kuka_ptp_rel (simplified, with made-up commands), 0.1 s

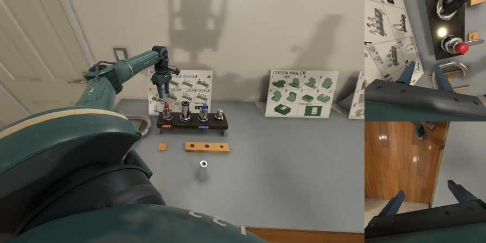R joints 138 55 -112 95 -62 106 -117, 418 -308 394, 0 1 -100, 42 91 1, 110. L joints 90 71 -83 56 -93 95 -87, 454 612 189, 0 -1 -100, -95 -31 0, 50. Torso joints 456. Base. Head 47 40. Camera 87 62 533, 52 56 -64, 73 -68 0

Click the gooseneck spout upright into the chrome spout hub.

L: PTP_REL {A1 -1.49, A2 2.30, A3 -0.08, A4 0.10, A5 0.72, A6 -1.49, A7 0.58}
